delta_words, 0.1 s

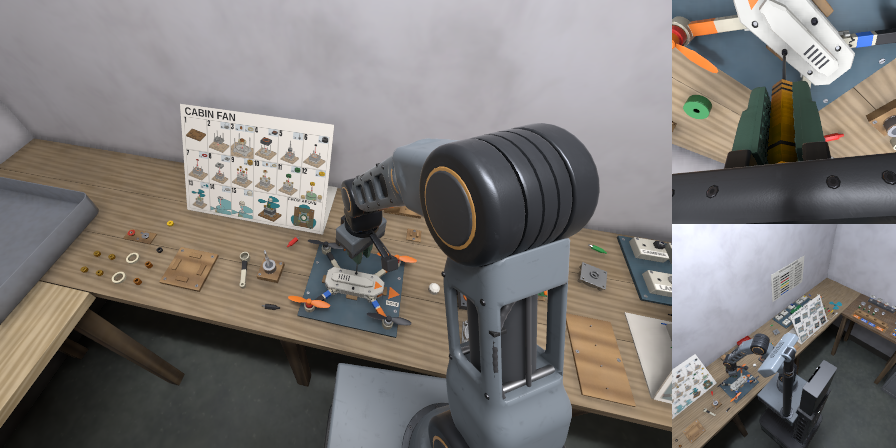R 52 618 401, 0 100 0, -76 0 -65, 17. Base. Head 8 52. Camera 748, 0 79 62, 100 0 0

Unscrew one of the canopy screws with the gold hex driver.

R down 4 ccw 1 close 17 B500500500
